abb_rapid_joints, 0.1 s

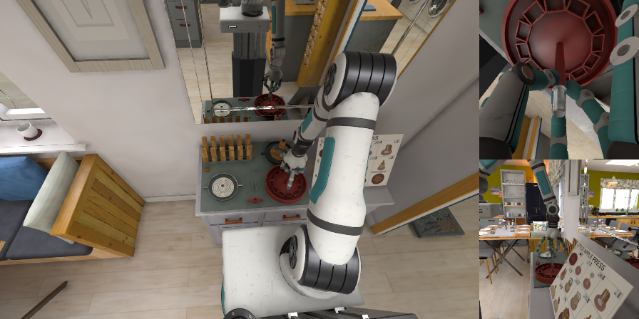R joints 15 43 117 0 21 76, 490 -115 166, -1 0 -100, -2 -100 0, 10, tips 0 -12 145, 95 -31 143, 8 11 146, -8 10 145, -89 -29 145. Torso joints 929. Base. Camera 13 179 1017, 55 -5 -83, -9 -100 0
MoveAbsJ [15.0,42.8,116.7,0.0,20.9,76.2], vmax, fine, tool0;
g_MoveTo 10.0;
Set_thumb [0.0,-12.4,145.0];
Set_index [94.9,-30.8,143.2];
Set_middle [7.8,10.9,145.8];
Set_ring [-8.2,10.1,145.5];
Set_little [-89.0,-28.6,144.7];
Set_torso [928.9];
Set_base [0.0,0.0,0.0];

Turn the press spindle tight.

MoveAbsJ [15.0,42.5,117.0,0.4,20.4,101.5], vmax, fine, tool0;
g_MoveTo 0.0;
Set_thumb [0.0,8.4,130.2];
Set_index [98.9,-32.0,139.9];
Set_middle [-5.0,-5.4,132.9];
Set_ring [3.3,-4.3,133.6];
Set_little [-89.3,-29.0,144.7];
Set_base [0.0,-0.1,0.0];
